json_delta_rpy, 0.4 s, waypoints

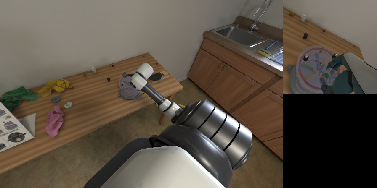R 464 -378 127, 8 10 -99, 89 -45 3, 33, tips 16 22 124, 24 70 125, 6 69 125, -10 43 56, -22 42 51. Base. Head -43 53. Camera 44 -55 691, 44 -41 -80, -68 -73 0

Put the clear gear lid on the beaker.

{"arm": {"position": {"x": -1.7, "y": 12.7, "z": -2.9}, "rotation": {"roll": 0.1, "pitch": 0.4, "yaw": -14.5}, "grip": 0.19, "thumb": {"thumb_x": 2.5, "thumb_y": 25.8, "thumb_z": -7.2}, "index": {"index_x": -2.0, "index_y": -13.0, "index_z": -3.5}, "middle": {"middle_x": 0.1, "middle_y": -11.7, "middle_z": -3.4}, "ring": {"ring_x": -0.1, "ring_y": 0.2, "ring_z": -0.1}, "little": {"little_x": 0.4, "little_y": -0.3, "little_z": 0.3}}, "base": {"forward": 0.1, "left": 0.0, "turn_left": 0.0}, "head": {"pan": 0.2, "tilt": 0.0}}
